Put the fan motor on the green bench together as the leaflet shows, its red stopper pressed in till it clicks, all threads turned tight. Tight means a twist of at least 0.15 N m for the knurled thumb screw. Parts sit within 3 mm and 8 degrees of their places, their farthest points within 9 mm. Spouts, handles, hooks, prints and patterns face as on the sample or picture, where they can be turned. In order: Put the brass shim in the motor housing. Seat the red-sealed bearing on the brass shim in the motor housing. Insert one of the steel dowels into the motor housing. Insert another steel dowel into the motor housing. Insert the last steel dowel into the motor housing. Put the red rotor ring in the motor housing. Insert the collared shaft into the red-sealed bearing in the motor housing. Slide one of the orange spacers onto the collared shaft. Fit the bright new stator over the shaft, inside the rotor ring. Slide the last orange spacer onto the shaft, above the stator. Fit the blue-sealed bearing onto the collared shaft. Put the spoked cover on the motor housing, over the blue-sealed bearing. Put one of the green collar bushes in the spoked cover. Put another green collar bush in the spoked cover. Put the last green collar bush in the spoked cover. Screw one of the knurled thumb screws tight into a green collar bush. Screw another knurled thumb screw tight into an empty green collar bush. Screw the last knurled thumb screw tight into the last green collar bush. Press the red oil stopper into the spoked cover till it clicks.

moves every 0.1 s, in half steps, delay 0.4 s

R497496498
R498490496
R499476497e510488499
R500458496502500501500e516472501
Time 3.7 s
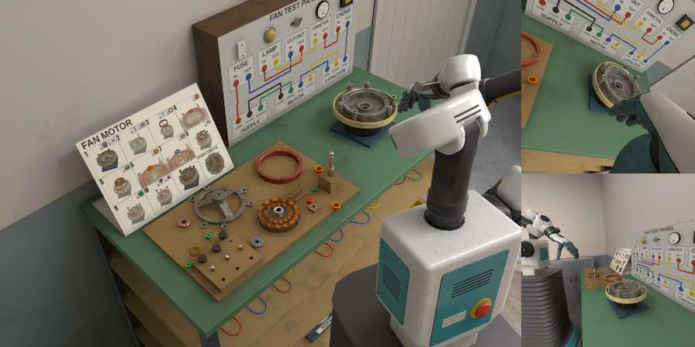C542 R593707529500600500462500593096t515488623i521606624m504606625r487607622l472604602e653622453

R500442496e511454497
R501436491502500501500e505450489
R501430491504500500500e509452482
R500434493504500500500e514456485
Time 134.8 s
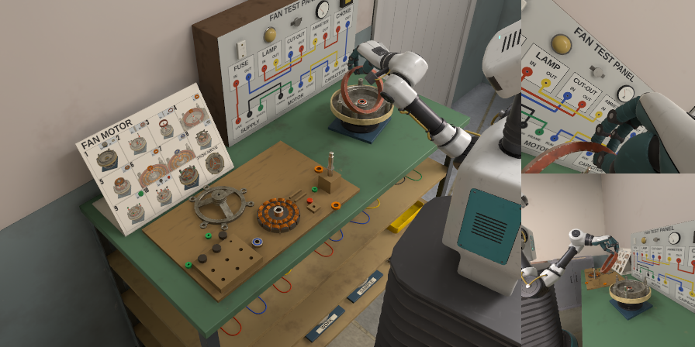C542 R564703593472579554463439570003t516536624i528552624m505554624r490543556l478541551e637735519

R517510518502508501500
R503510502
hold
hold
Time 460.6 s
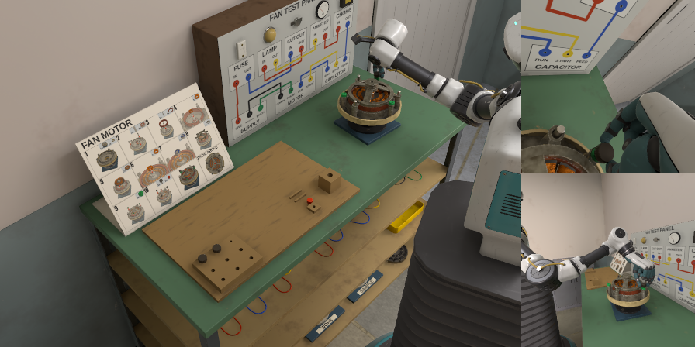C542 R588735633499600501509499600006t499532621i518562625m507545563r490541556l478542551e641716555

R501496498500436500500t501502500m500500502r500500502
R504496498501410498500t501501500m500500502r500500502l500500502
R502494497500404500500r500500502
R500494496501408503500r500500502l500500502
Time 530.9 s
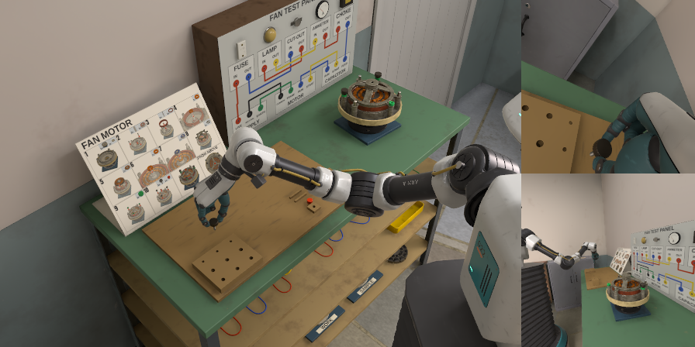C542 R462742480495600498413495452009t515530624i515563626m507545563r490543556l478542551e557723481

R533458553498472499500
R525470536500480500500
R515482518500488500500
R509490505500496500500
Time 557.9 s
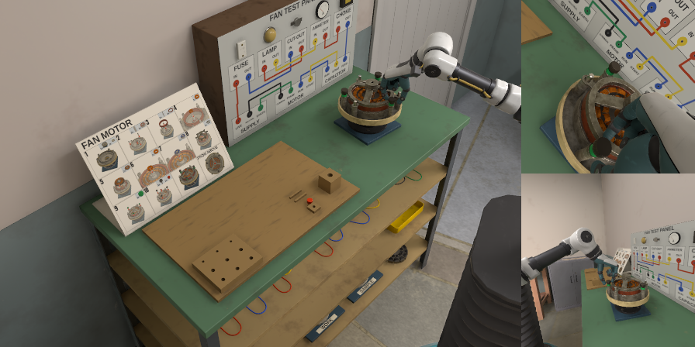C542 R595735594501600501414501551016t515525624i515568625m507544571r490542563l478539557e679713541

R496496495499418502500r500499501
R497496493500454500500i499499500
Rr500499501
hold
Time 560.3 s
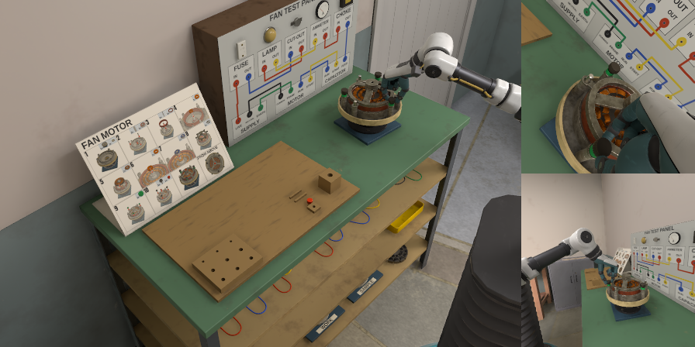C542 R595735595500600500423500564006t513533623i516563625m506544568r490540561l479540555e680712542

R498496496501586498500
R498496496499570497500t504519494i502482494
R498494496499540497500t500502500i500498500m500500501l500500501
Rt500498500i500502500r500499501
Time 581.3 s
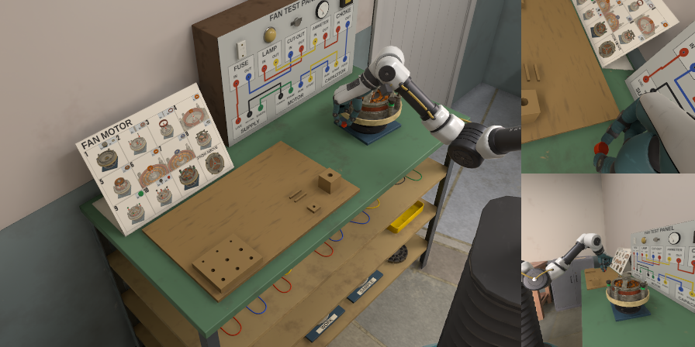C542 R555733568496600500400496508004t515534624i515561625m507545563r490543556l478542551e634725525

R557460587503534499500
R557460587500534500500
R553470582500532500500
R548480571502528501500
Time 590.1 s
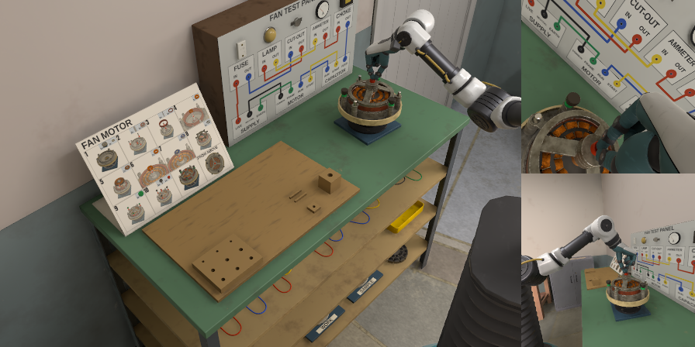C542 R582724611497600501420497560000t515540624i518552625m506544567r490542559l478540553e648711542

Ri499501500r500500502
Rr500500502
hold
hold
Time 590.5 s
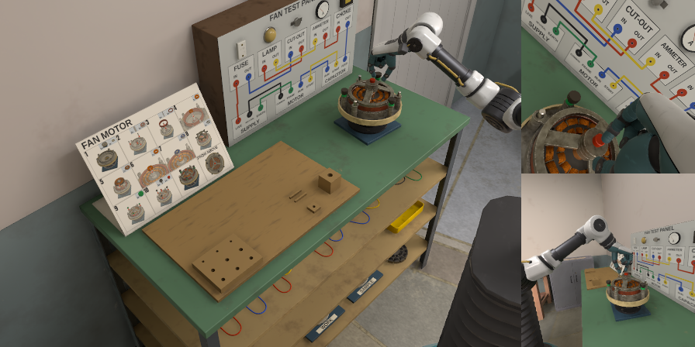C542 R585722609493600505420491560009t515530624i516564625m506543573r490541564l478539559e658712542

R502502497
R501510498
R501514498
R502516497
R503518495
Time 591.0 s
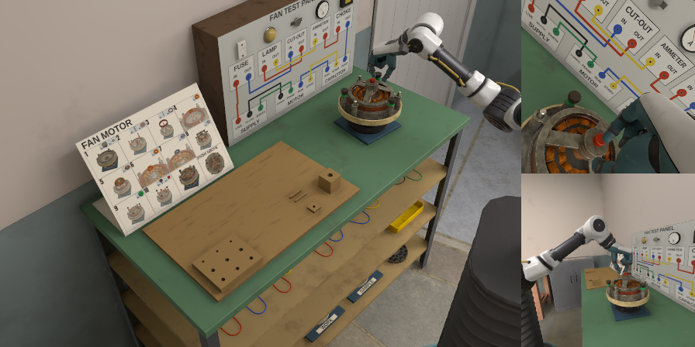C542 R585722609493600505420491560010t515529625i515564625m506543574r490540566l478539560e659712542

R503524495
R502530497
R502536497
hold
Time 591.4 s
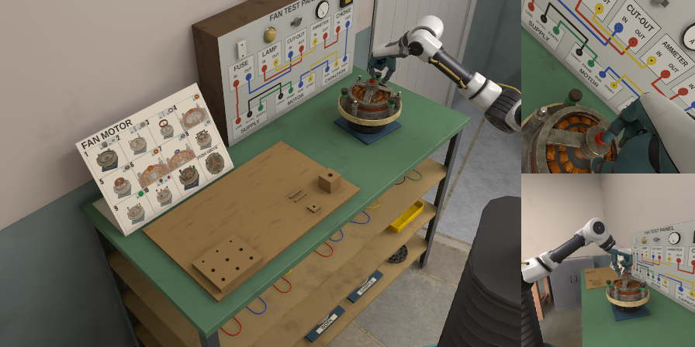C542 R585724609492600506421490560010t515529625i515564625m506543574r490540566l478539560e660713542

hold
Ri500499501
hold
R502538497
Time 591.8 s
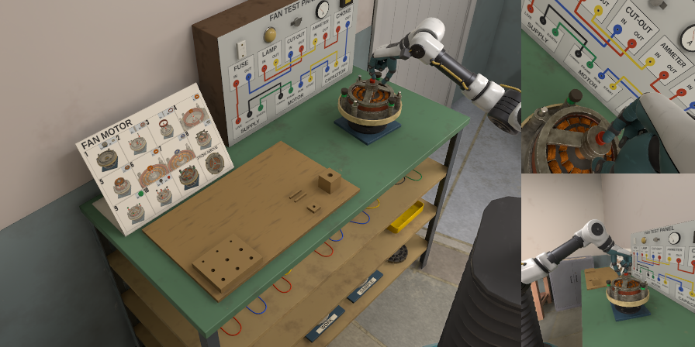C542 R585725609490599508421488560010t515529625i515565625m506543574r490540566l478539560e662713542

R502542497
R502546497i500500501
R502548497493500493500
R502548497
hold
R501548498
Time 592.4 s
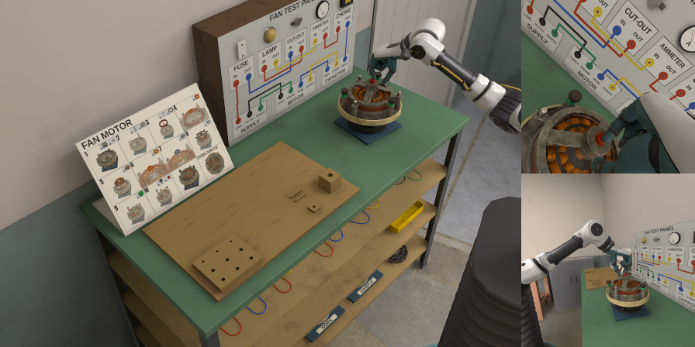C542 R585725609490599508421487560010t515529625i515564625m506543574r490540566l478539560e663713542

hold
hold
R502542497
R501534498
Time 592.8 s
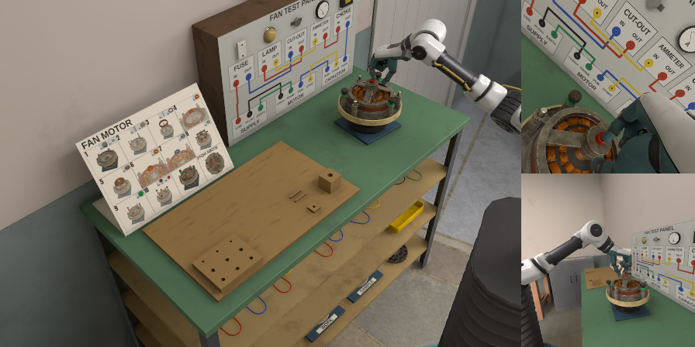C542 R585725609488599509421486559010t515529625i515565625m506543574r490540566l478539560e663713542

R501518498
R498504499
R499496497
R499490497
R500478496
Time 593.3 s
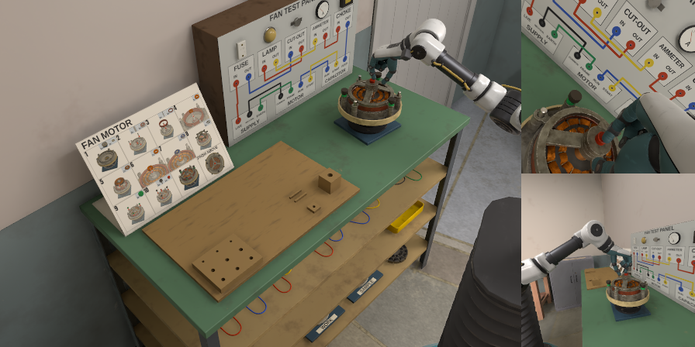C542 R585725609489599508421486559009t515529625i515564625m506543574r490540566l478539560e663713542

R500464493t500496500i499505500
R504444490t500485500i500515500
R510428487i500514499
R521428478i500510499
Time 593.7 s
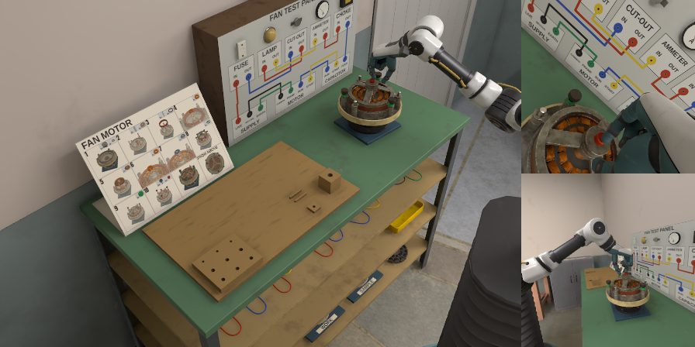C542 R585724610492600505420491560009t515529625i515564626m506543574r490540566l478539560e660713542

R530438467
R537448459
R541454457
R532466463
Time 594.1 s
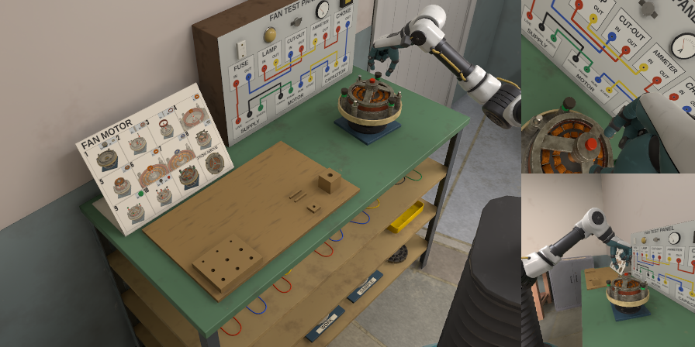C542 R586715608492600505420491560027t515518625i515576626m506543574r490540566l478539560e659709544

R521476473
R507486485
R501494494
hold
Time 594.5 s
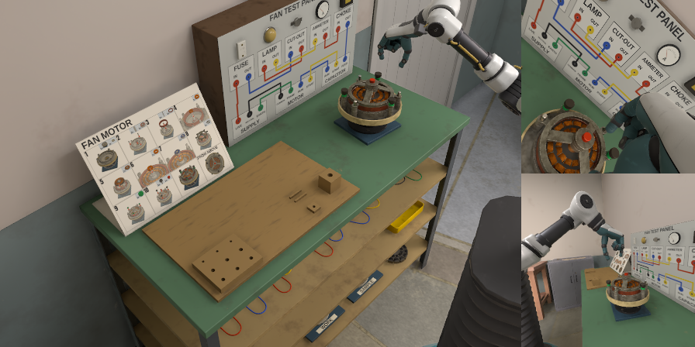C542 R593704602493600505421491560032t515514625i515579625m506543574r490540566l478539560e672702547

hold
hold
hold
hold
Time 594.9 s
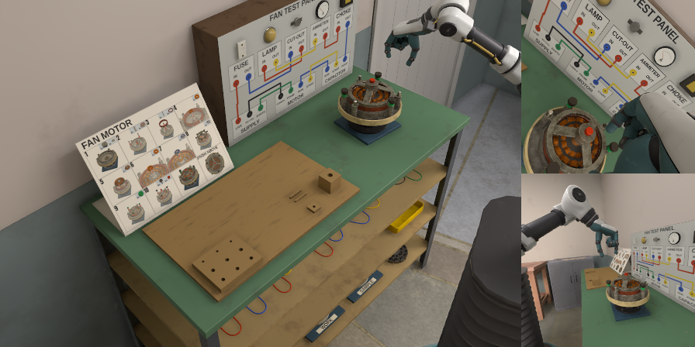C542 R595701598493600505420491560032t515514625i515579625m506543574r490540566l478539560e679696548

R499496497
hold
hold
hold
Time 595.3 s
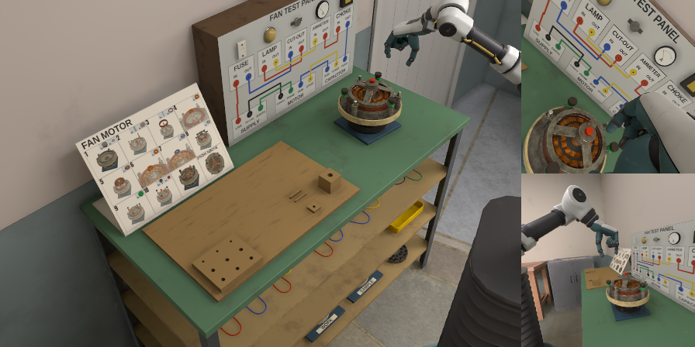C542 R596701598493600505420491560032t515514625i515579625m506543574r490540566l478539560e679696548

hold
hold
hold
hold
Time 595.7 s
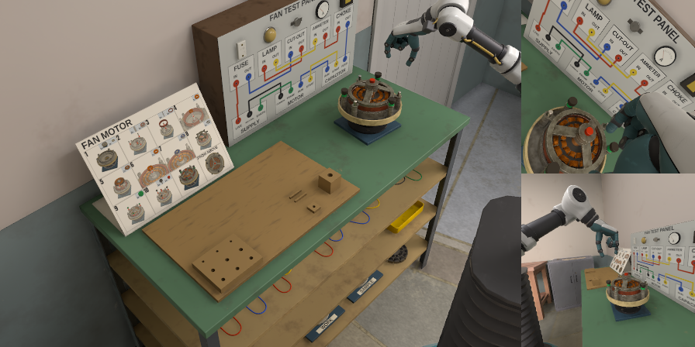C542 R595701598493600505420491560032t515514625i515579625m506543574r490540566l478539560e679696548

done
